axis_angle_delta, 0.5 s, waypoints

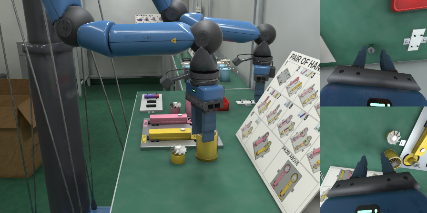R 522 -106 907, 0 0 -100, -79 61 0, 40. L 535 364 871, -1 0 -100, -28 96 1, 40. Base. Camera 796 -737 1201, -50 81 -31, 85 52 -2

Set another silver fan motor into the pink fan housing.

right position: -0.1 0.1 0.0; rotation: -0.63 0.75 -0.20 0.2
left position: 1.2 -0.2 0.1; rotation: -0.01 -0.12 -0.99 4.0
base: 0.0 0.0 0.0
